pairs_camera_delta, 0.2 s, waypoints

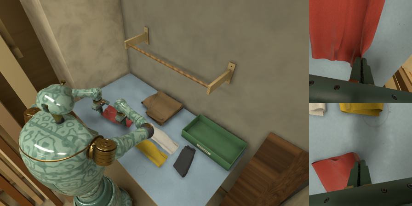R -230 162 1409, 2 72 69, -52 60 -61, 3. L -434 78 1501, 0 72 69, -51 59 -62, 3. Base. Camera 1158, -2 -71 -70

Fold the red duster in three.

R: position x=+8 y=-19 z=+2 rotation rx=-1.6 ry=-0.5 rz=+1.3 grip=+1 | L: position x=+8 y=-19 z=+2 rotation rx=-1.9 ry=-0.6 rz=+0.6 grip=-3 | base forward=+0 left=+0 turn_left=+0.0
